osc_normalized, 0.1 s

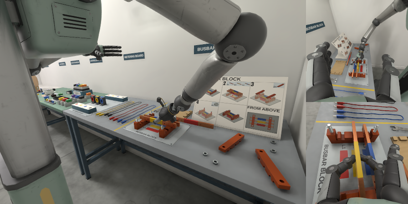R 435 -80 50, 15 78 -60, 98 -6 17, 2, tips 0 -10 143, 23 86 142, 0 10 146, -23 78 145. L 389 192 448, 14 -98 -15, -98 -12 -14, 126, tips 0 76 145, 23 -74 147, 0 -74 147, -23 -74 147. Base. Camera -149 -531 387, 75 60 -29, 61 -79 -7

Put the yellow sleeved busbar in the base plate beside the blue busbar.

[0.001, -0.002, -0.020, 0.000, 0.000, 0.000, 1.00, 0.000, 0.000, 0.000, 0.000, 0.000, 0.000, 0.000, 0.000, 0.000, 0.000, 0.000, 0.000, 0.000, 0.000, 0.000, 0.000, 0.000, 0.000, -1.00, 0.000, 0.000, 0.000, 0.000, 0.000, 0.000, 0.000, 0.000, 0.000, 0.000, 0.000, 0.000, 0.000, 0.000, 0.000]
